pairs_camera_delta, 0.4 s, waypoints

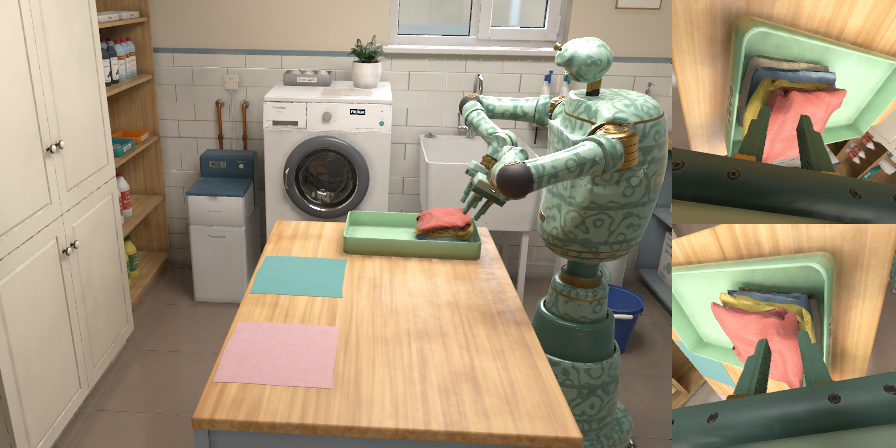R 430 -72 2008, -47 87 18, 88 44 15, 30. L 415 -33 1905, -46 73 51, -88 -45 -15, 30. Base. Camera 778, 1 -93 -36

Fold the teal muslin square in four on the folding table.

R: position x=-14 y=-73 z=-7 rotation rx=+1.9 ry=+7.9 rz=-14.6 | L: position x=-14 y=-62 z=-41 rotation rx=-5.0 ry=+6.4 rz=-15.1 | base forward=+0 left=+0 turn_left=+0.0
